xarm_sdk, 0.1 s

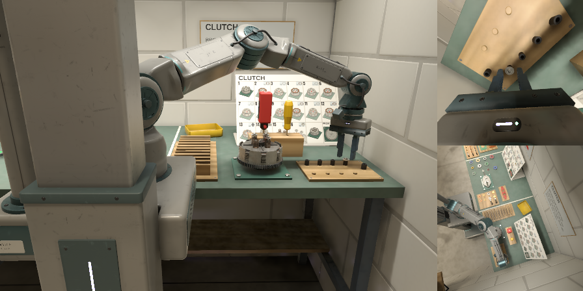R 351 -603 826, -1 -1 -100, 70 72 -1, 30. Base. Camera -573 -177 1155, 95 -2 -31, -1 -100 1
arm.set_servo_cartesian([350.8, -603.1, 826.2, -179.4, 0.0, 135.7])
arm.set_gripper_position(232)
base.move(0.0, 0.0, 0.0)

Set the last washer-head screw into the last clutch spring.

arm.set_servo_cartesian([350.8, -603.8, 814.5, -179.3, 0.1, 135.7])
